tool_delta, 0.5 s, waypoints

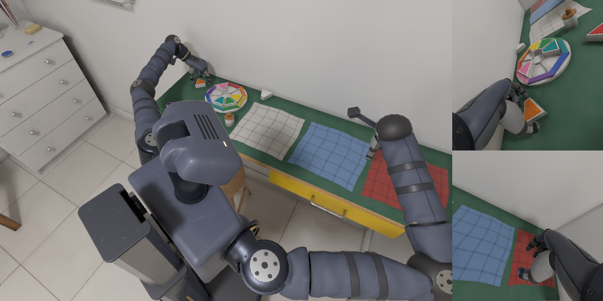R 434 646 466, 0 100 -1, 74 0 67, 25, tips 15 19 125, 15 75 126, 7 44 74, -10 40 66, -21 39 60. L -161 791 1035, 3 100 0, -99 3 16, 40, tips 15 -9 125, 15 -84 125, 6 -44 74, -10 -40 66, -22 -39 60. Base. Camera 1643, -4 80 60, 100 5 0

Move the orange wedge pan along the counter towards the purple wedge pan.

R500500500500500500501t500500500i500500500m500500499r500500500l500500500 L500500503500500500494t500496500i500505500m500500500r500500499l500500500 B500500500
